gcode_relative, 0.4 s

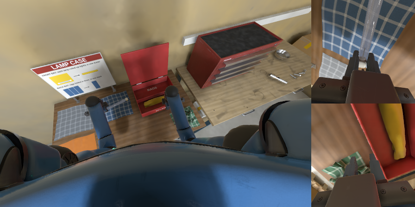R 431 -129 138, 8 0 -100, 100 0 8, 30. L 466 357 104, 23 11 -97, -87 -42 -26, 21. Base. Head -6 63. Camera 93 -6 860, 45 -5 -89, -10 -99 0

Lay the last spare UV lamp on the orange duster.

T2 G91 G1 X26.1 Y-36.4 Z0.4 A-0.1 B-0.4 C-3.9 S14.4
M100 (base) -1.8 1.8 4.1
